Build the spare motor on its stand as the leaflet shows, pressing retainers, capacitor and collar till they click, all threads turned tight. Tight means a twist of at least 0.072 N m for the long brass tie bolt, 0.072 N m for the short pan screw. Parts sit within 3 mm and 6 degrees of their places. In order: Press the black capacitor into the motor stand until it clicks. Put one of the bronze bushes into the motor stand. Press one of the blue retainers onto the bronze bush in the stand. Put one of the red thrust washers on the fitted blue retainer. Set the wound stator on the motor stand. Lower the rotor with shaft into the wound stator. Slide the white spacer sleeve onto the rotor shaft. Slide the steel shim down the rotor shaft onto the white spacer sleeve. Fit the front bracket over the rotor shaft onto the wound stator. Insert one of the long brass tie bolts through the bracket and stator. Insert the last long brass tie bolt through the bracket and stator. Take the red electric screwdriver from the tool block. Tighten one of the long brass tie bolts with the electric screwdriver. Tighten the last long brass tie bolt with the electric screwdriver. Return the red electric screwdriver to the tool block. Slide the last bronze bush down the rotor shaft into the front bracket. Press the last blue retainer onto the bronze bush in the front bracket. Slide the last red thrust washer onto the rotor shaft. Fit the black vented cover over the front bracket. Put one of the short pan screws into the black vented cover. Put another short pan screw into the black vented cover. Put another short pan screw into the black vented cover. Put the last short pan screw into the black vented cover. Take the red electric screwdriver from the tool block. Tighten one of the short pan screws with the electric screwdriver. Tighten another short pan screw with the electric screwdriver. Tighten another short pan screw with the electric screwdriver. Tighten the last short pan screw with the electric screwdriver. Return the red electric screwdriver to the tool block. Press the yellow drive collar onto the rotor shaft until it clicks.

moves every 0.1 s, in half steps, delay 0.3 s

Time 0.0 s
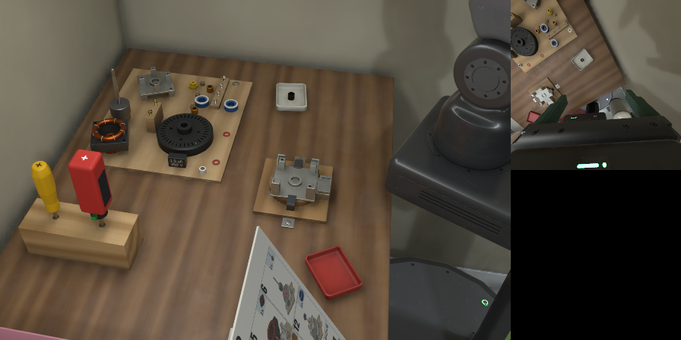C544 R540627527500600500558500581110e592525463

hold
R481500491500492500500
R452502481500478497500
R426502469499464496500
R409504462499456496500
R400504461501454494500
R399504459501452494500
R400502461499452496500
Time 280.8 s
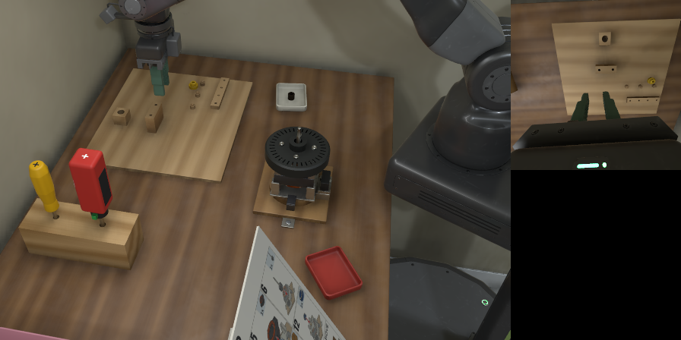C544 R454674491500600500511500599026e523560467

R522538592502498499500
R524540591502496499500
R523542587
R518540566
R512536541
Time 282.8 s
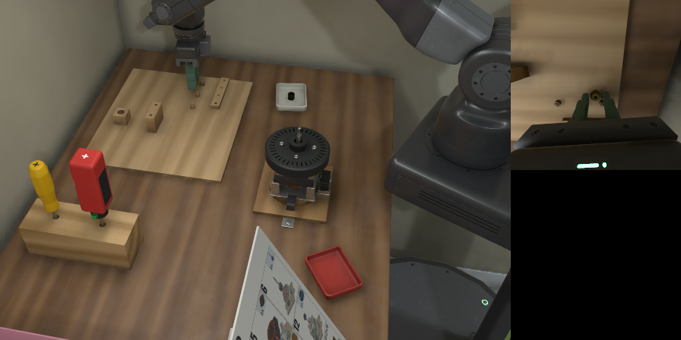C544 R463700530500600500508500600026e516577490

hold
R503498500500500500495
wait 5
R505468494
R513438483
R528428460
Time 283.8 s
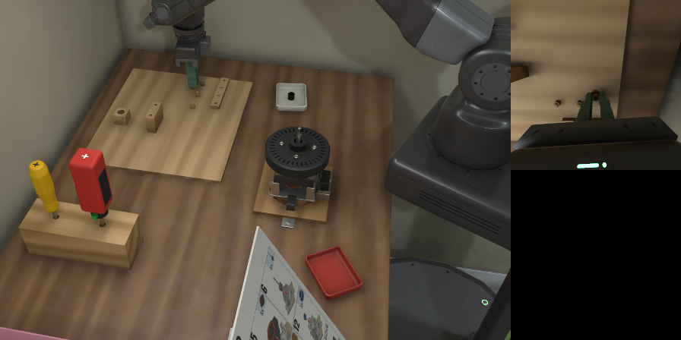C544 R463700530500600500508500600013e516577490

R543436440
R552446428
R556456423
R558460419
R558460419
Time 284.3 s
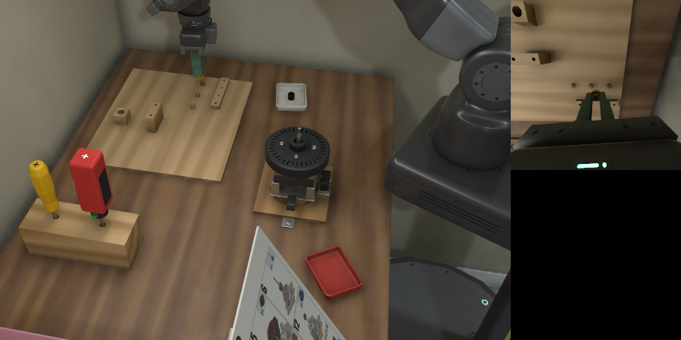C544 R470685520500600500508500600013e526560481

R558460419
R556460420
R559460421
R559460421
R556460420
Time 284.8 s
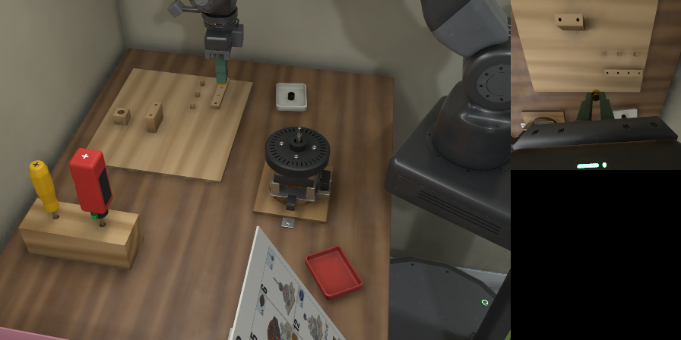C544 R485675498500600500508500600013e541545467

R556458420
R558458419
R559460421
R559460421
R556460420
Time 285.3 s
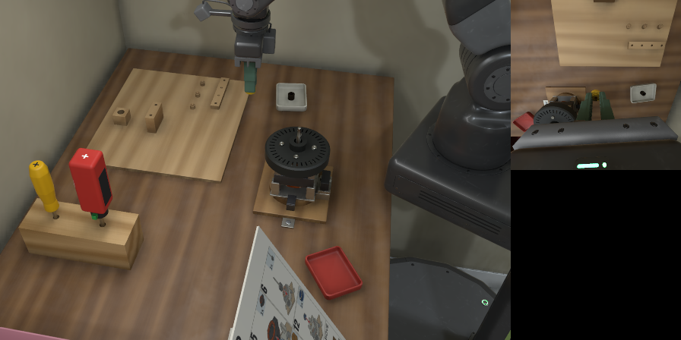C544 R500664476500600501508499600013e560533455

R554464422
R552472426
R539492448498502501500
R522510472
R506512488499500498500
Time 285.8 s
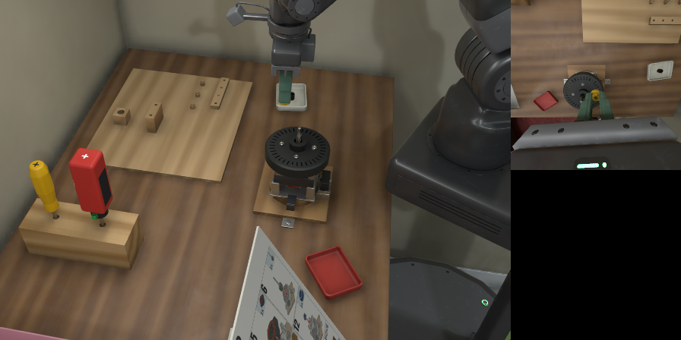C544 R516653454500600501508499600012e581527449

hold
hold
hold
hold
hold
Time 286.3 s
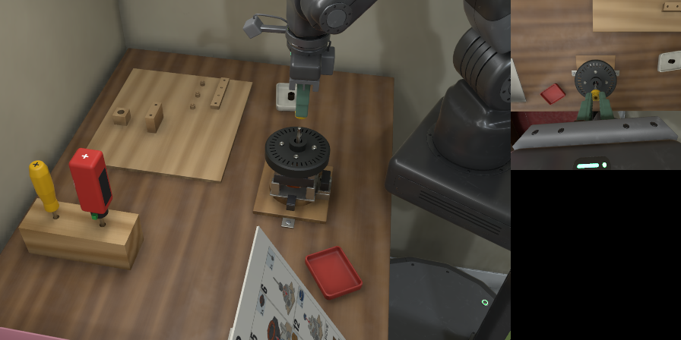C544 R520654448500600500508500600012e581527448

hold
R498502501
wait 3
R503510500
R503522500
R501528502
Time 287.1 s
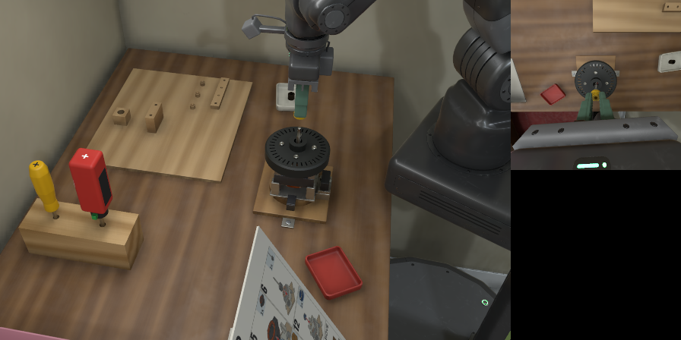C544 R520655448500600500508500600012e581527448

R501526502
R500518500
R500510500
R501506502
R501504502
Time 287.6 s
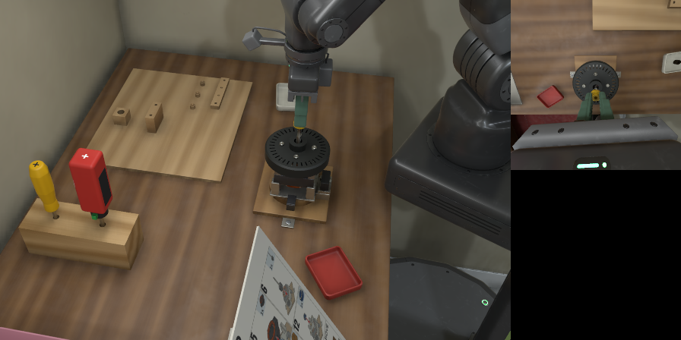C544 R520661448500600500508500600012e575528447

R501502502
hold
R503500500
hold
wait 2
R501508502
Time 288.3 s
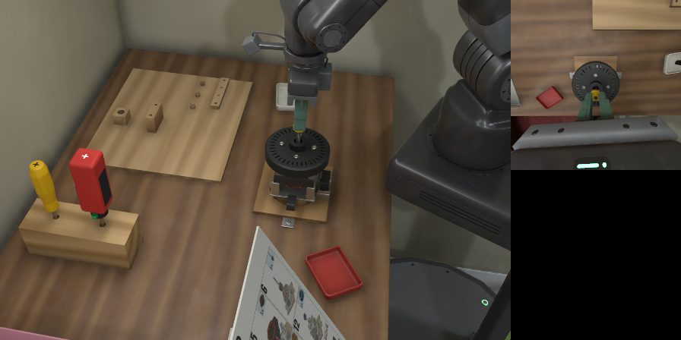C544 R520662448500600500508500600012e574529446

R501518502
R500520500
R500516500
R501512502
R501512502
R501516502
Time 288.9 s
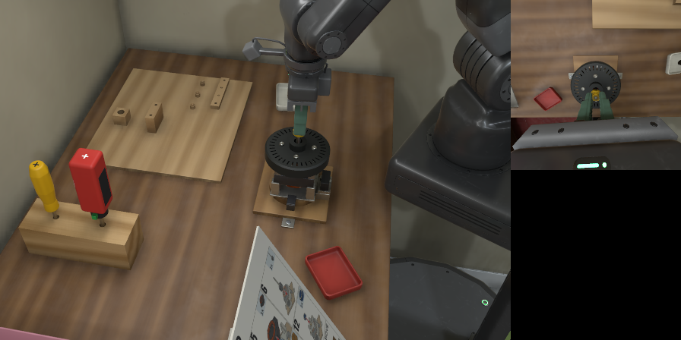C544 R520666448500600500508500600012e570530445

R501520502
R503524500
R503526500
hold
R501526502
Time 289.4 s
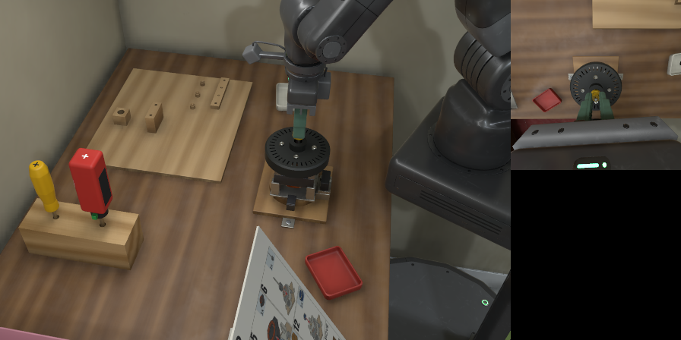C544 R520667448500600500508500600012e569530445

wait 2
R501514502
R501504502
R501496502
R501492502
hold
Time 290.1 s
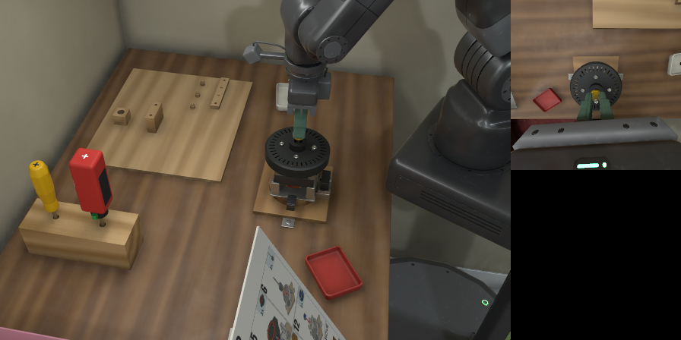C544 R520667448500600500508500600012e569530445

hold
hold
R501498502
R503502500498500501510
R503502500500500500508
R501500502500500500500
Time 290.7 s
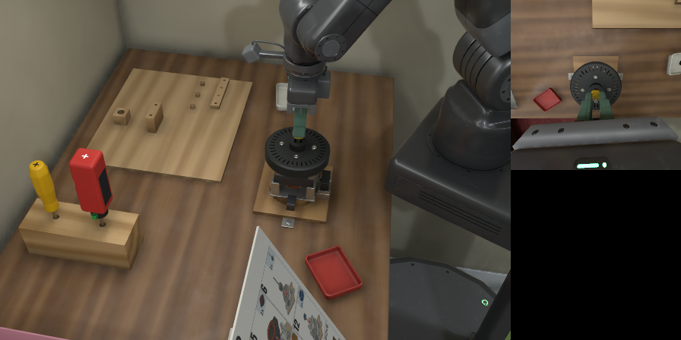C544 R520666448500600500508500600012e570530445

hold
R501496502
R503474500
R504450499500500500540
R514430500
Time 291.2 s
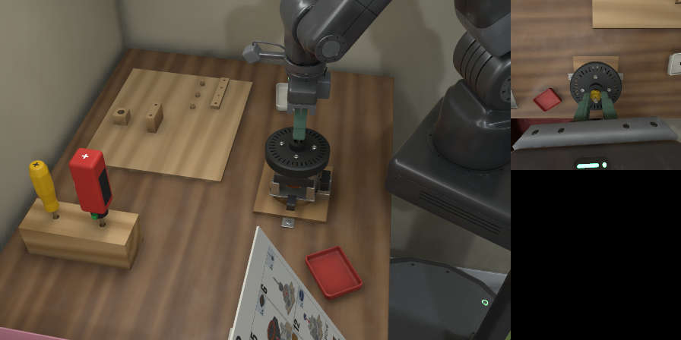C544 R520667448500600500508500600020e570530445

R528422502
R542424500
R550432498
R544448500
R530464501
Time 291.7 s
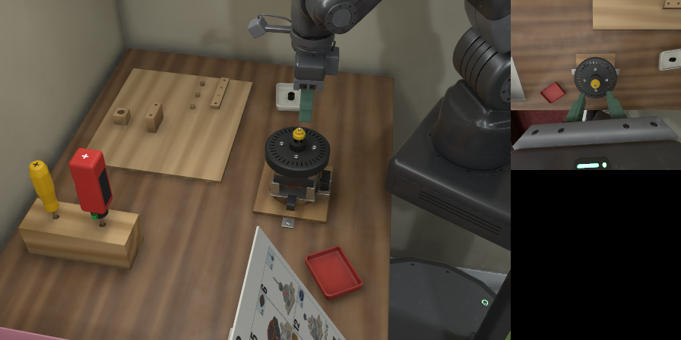C544 R524650448500600500508500600059e592525451

R514482500
hold
R501502502
hold
hold
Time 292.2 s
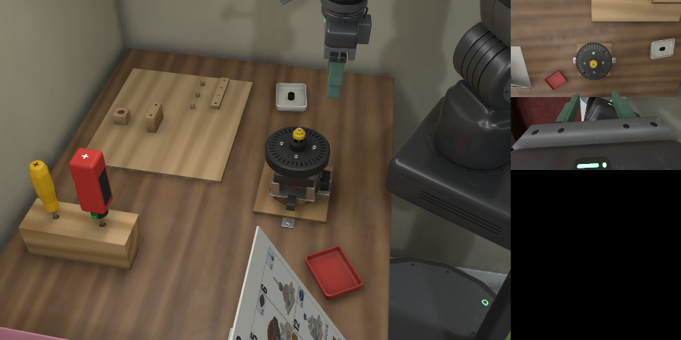C544 R532640448500600500508500600060e605525455

hold
hold
hold
hold
hold
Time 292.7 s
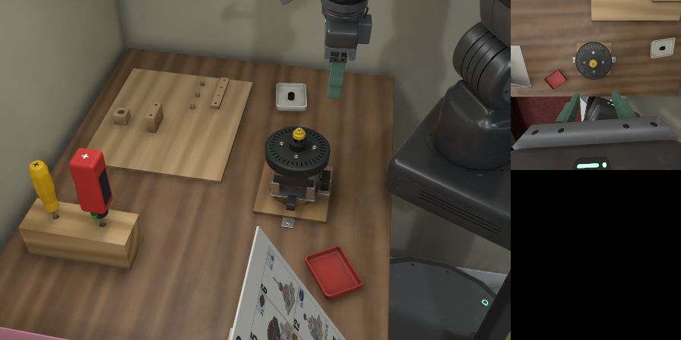C544 R532640448500600500508500600060e605525455

hold
hold
hold
hold
hold
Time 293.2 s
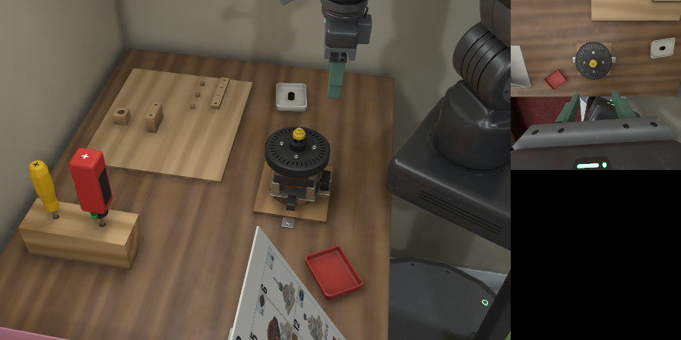C544 R532640448500600500508500600060e605525455

done
